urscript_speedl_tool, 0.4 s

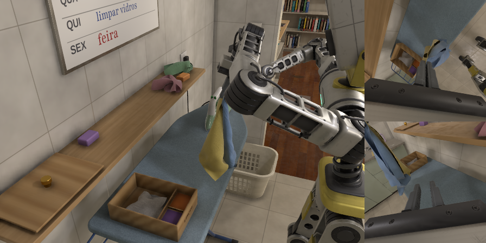R 189 549 1104, -75 38 -53, -57 1 82, 22. L 131 425 910, -35 94 2, 94 35 -6, 2. Base. Camera 1653, -1 50 87, 100 2 0

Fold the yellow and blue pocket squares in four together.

speedl(in_tool([-0.028, -0.027, 0.033, 0.15, 0.27, -0.06]), a=5) # right
rq_move(205) # right
speedl(in_tool([-0.010, 0.009, -0.006, -0.02, -0.14, -0.38]), a=5) # left
rq_move(247) # left
set_base([0.000, 0.000, 0.000])
